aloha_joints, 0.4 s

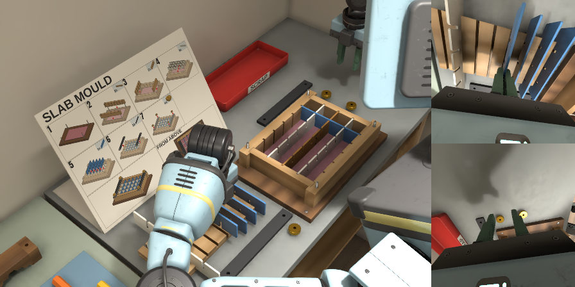R joints 135 46 -89 81 98 -101 -63, 586 -320 99, -1 1 -100, -99 -14 0, 36. L joints 129 57 -84 115 -82 99 -112, 466 268 59, 0 0 -100, 15 -99 0, 3. Torso joints 317. Base. Camera -92 717 971, 55 -46 -70, -66 -75 -2
[2.254, 0.987, -1.460, 2.009, -1.431, 1.726, -1.955, 0.03, 2.365, 0.805, -1.558, 1.410, 1.703, -1.763, -1.093, 0.33, 0.317, 0.000, 0.000, 0.000]

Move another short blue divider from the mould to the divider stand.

[2.230, 0.992, -1.468, 2.017, -1.455, 1.706, -1.956, 0.00, 2.365, 0.805, -1.558, 1.410, 1.703, -1.763, -1.093, 0.33, 0.317, 0.000, 0.000, 0.000]
